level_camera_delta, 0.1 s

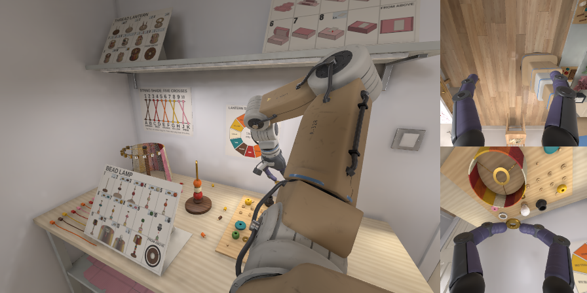R 218 336 561, 35 91 23, -54 0 84, 19, tips 0 -19 130, 0 17 131. L -518 297 -281, 0 100 0, 36 0 93, 126, tips 0 75 146, 0 -74 147. Base. Head -69 19. Camera 594, 0 33 95, 100 0 0

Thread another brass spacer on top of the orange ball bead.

R462479534500478500485t500506496i500490495 L500500500 B500500500 E500501
